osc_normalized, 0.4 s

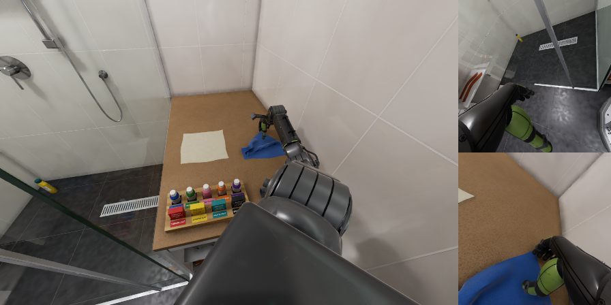R 320 -770 857, -1 0 -100, 62 -79 -1, 58, tips 15 11 124, 21 84 125, 4 84 125, -12 84 121, -28 85 110. L 280 319 725, -17 1 -99, -99 0 17, 96, tips 15 12 123, 21 -106 124, 4 -106 125, -13 -107 122, -28 -104 102. Base. Head -55 45. Camera 66 -69 1416, 41 -58 -71, -82 -57 0

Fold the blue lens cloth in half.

[0.047, 0.016, 0.052, -0.003, 0.004, -0.373, -0.20, 0.000, -0.012, 0.000, 0.000, 0.000, 0.000, 0.000, -0.007, -0.001, 0.000, 0.006, 0.000, 0.000, 0.008, 0.002, -0.001, 0.002, -0.001, 0.000, 0.000, 0.000, -1.00, 0.000, 0.000, 0.000, 0.000, 0.000, 0.000, 0.000, 0.000, 0.000, 0.000, 0.000, 0.000, 0.000, 0.000, 0.000, 0.000, 0.000, 0.000, 0.000, 0.000]
